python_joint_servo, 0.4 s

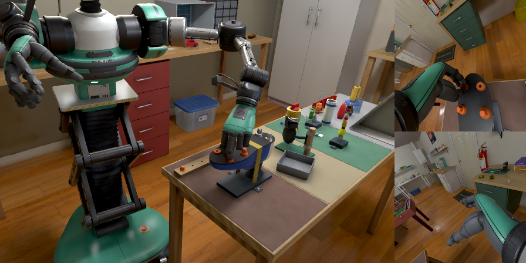R joints 62 64 -35 133 -141 78 -60, 527 -187 409, 63 56 -54, 70 -72 6, 96, tips 15 -12 123, 21 106 124, 4 106 125, -13 107 122, -28 104 102. L joints 99 57 -101 88 111 -49 -32, 565 217 169, -1 0 -100, -59 81 0, 6, tips 15 -36 124, 23 -57 125, 6 -58 125, -10 -43 56, -22 -41 51. Torso joints 267. Base. Camera 1136 -254 614, -75 47 -46, 51 86 5
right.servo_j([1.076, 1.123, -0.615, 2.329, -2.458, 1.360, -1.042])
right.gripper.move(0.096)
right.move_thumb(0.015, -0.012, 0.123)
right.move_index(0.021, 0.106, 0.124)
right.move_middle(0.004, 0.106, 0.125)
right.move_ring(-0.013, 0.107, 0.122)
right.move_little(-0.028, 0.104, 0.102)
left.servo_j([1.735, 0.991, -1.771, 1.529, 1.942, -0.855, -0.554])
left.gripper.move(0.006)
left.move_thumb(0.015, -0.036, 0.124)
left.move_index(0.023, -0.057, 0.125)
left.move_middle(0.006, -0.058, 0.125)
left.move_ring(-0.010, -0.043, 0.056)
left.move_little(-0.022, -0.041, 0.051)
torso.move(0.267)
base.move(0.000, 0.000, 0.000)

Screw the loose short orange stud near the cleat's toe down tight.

right.servo_j([1.074, 1.125, -0.615, 2.328, -2.458, 1.357, -1.042])
left.servo_j([1.588, 0.680, -1.552, 0.968, 2.187, -1.481, -1.551])
left.gripper.move(0.000)
left.move_thumb(0.015, -0.050, 0.119)
left.move_index(0.023, -0.052, 0.122)
left.move_middle(0.006, -0.050, 0.121)
left.move_little(-0.021, -0.041, 0.051)
